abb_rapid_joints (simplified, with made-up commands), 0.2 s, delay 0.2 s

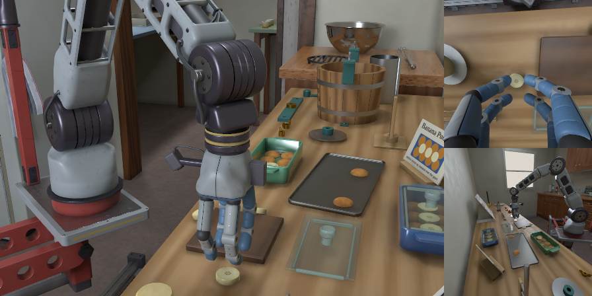R joints 91 26 96 0 58 -124, 309 -562 52, 0 0 -100, 84 55 0, 20, tips 19 -18 146, 18 18 147, -18 18 146, -18 -18 146. Torso joints 226. Base. Camera -67 -1044 422, 57 75 -34, 79 -61 -1
MoveAbsJ [91.2,26.0,96.3,0.2,57.5,-124.5], v10, fine, tool0;
g_MoveTo 19.9;
Set_thumb [18.6,-17.8,146.2];
Set_index [18.4,18.0,146.6];
Set_middle [-18.4,17.9,146.5];
Set_ring [-18.4,-18.3,146.1];
Set_torso [226.4];
Set_base [0.0,0.0,0.0];

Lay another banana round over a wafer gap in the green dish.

MoveAbsJ [91.1,26.3,97.2,-0.1,56.0,-124.2], v20, fine, tool0;
g_MoveTo 20.0;
Set_thumb [18.6,-17.4,146.2];
Set_index [18.4,17.9,146.5];
Set_middle [-18.4,17.1,146.4];
Set_ring [-18.4,-18.9,146.2];
Set_base [-0.2,-0.2,0.0];
